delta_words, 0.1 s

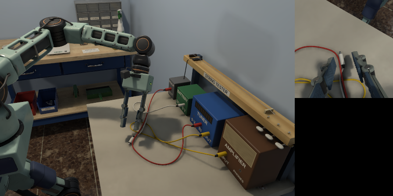R -57 500 630, -18 85 -50, -94 0 35, 40. Camera 1390, 0 53 85, 100 -1 0

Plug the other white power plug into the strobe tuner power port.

R left 14 down 15 near 21 tipaway 0
